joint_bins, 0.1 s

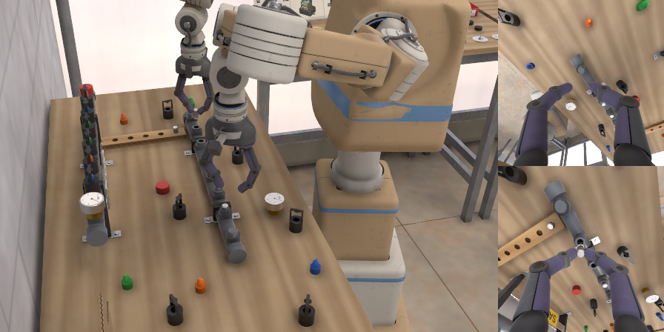R joints 106 11 -120 94 -62 14 7, 399 -147 109, 0 0 -100, -97 26 0, 7, tips 0 -13 145, 0 11 146. L joints 121 43 -115 136 -72 13 -15, 289 272 180, 0 0 -100, 97 -26 0, 27, tips 0 22 146, 0 -21 147. Torso joints 568. Base. Camera 239 1190 840, 2 -83 -56, -100 -2 1

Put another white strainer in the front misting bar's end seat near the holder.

126 128 127 127 129 127 127 0 128 128 128 128 128 128 128 128 128 128 128 128 128 55 128 128 128 128 128 128 128 128 128 128
